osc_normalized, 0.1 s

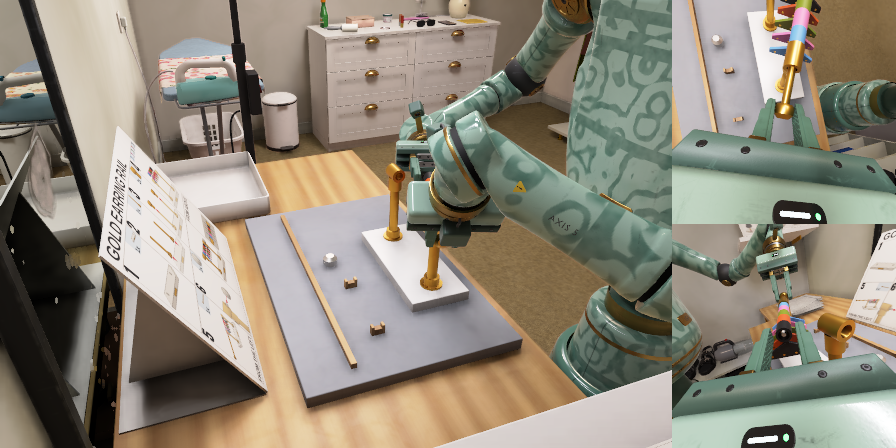R 316 -234 1009, 41 91 2, 91 -41 0, 31. L 402 -41 1015, -23 -52 -82, -91 41 0, 24. Base. Camera 732 465 1387, -28 -81 -51, -94 34 -2

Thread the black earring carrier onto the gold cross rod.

[-0.023, -0.082, 0.006, -0.011, 0.000, -0.001, 0.43, 0.000, 0.000, 0.000, 0.000, 0.000, 0.000, 0.73, 0.000, 0.000, 0.000]
